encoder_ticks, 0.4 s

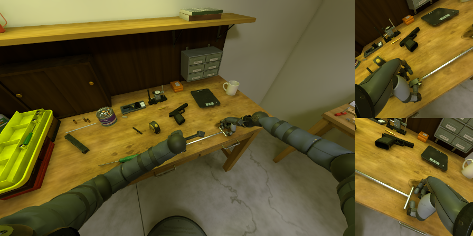R joints 60 47 -78 69 98 -38 -12, 622 -257 1, -12 24 -96, 90 43 -1, 11, tips 18 28 106, 17 66 108, 7 44 73, -10 41 65, -21 40 57. L joints 30 13 -57 105 -1 -90 81, 503 -5 27, 7 -22 -97, -95 -32 0, 20, tips 17 -22 106, 17 -71 107, 6 -44 74, -10 -41 63, -22 -40 58. Torso joints 802. Head 3 46. Camera 131 3 615, 69 4 -72, 5 -100 0
2725,2586,1155,2838,3159,1619,1917,11,18,28,106,17,66,108,7,44,73,-10,41,65,-21,40,57,2388,2194,1403,3247,2035,1021,2966,20,17,-22,106,17,-71,107,6,-44,74,-10,-41,63,-22,-40,58,802,2083,2572

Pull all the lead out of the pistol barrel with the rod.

2707,2566,1170,2792,3182,1620,1871,12,17,28,106,17,66,108,7,44,73,-10,41,66,-21,40,60,2340,2233,1423,3287,2003,998,3011,19,17,-23,106,17,-70,107,6,-44,74,-10,-41,65,-21,-40,59,802,2084,2572
